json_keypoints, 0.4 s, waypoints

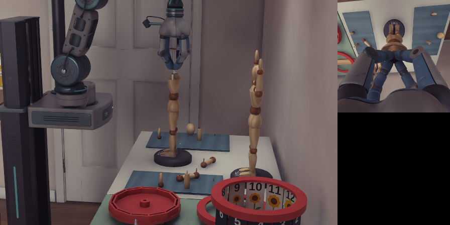R 452 -185 348, 0 0 -100, 76 65 0, 11, tips 0 -13 157, 15 0 157, 0 16 157, -15 0 157. Base. Camera 620 -1902 631, -10 96 -25, 99 11 1
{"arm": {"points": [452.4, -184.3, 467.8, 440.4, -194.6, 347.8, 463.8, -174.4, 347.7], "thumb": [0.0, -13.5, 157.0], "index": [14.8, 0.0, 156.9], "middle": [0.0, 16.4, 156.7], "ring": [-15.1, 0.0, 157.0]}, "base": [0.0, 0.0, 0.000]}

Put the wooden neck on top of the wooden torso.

{"arm": {"points": [451.9, -183.5, 455.0, 444.3, -190.1, 335.0, 459.4, -177.0, 335.0], "thumb": [0.0, -6.0, 152.8], "index": [2.7, 0.0, 150.9], "middle": [0.0, 5.4, 151.2], "ring": [-3.9, 0.0, 150.7]}}
